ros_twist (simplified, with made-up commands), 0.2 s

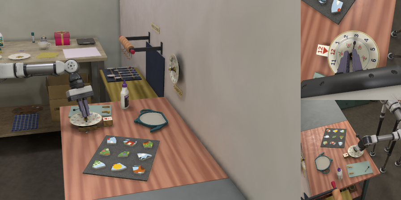R 633 223 69, 18 -46 -87, -93 -37 0, 9. Base. Camera 549 -1207 744, 24 89 -39, 97 -26 1

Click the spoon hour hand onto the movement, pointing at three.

twist: {linear: {x: 0.000, y: 0.004, z: 0.019}, angular: {x: 0.01, y: 0.01, z: 0.00}}
gripper: {position: 0.020}
cmd_vel: {linear: {x: 0.000, y: 0.000}, angular: {z: 0.00}}
